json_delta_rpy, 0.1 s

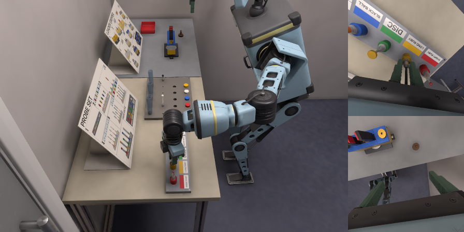R 380 -441 218, 0 0 -100, 0 -100 0, 110. L 510 591 54, 0 0 -100, -37 93 0, 18. Base. Camera 516 1237 935, -1 -71 -70, -100 2 0

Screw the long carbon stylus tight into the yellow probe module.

{"left": {"position": {"x": 0.0, "y": -0.7, "z": 0.0}, "rotation": {"roll": 0.0, "pitch": 0.0, "yaw": 12.6}}}
